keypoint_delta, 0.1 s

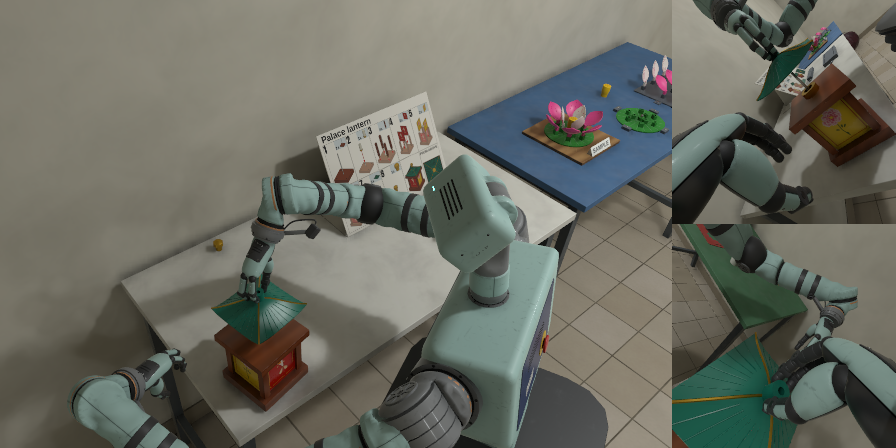R -135 892 817, 1 100 1, -56 1 -83, 15, tips 12 27 105, 19 55 106, 3 54 104. L -293 988 676, 14 94 31, -38 34 -86, 40, tips 13 -13 104, 18 -65 105, 4 -66 105. Base. Camera 1167, 1 66 75, 100 -2 0

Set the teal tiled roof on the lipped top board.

R499504500492499487509499512t500509498i499495499m500496499 L500500500502498504498502496t500500500i500500499m500500500 B500500500
